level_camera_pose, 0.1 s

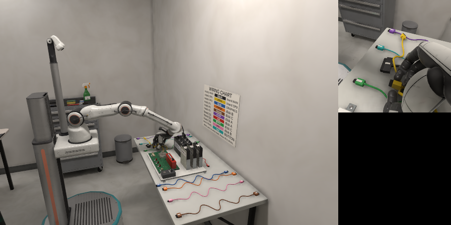R -129 807 1608, -44 88 -17, -35 0 94, 11, tips 25 44 154, 25 89 156, 9 62 106, -14 57 94, -30 55 85. Base. Camera 814, 0 29 96, 100 1 0
R468702652456588483465500594011t500500500i500500500m500500500r500500500l500500500 B500500500

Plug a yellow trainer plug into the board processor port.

R468702652456588483465500594010t499500501i500499500r500500501l500501500
